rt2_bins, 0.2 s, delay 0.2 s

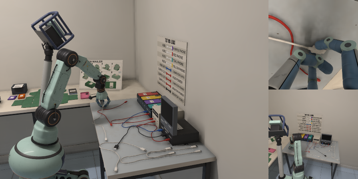R 348 308 10, 7 23 -97, 30 92 24, 23, tips 0 28 100, 14 4 135, -14 5 135. Base. Camera 170 -1495 710, 22 93 -30, 97 -24 -2

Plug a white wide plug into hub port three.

0 128 129 135 128 128 128 241 128 128 128 128 128 128 128 128 128 128 128 128
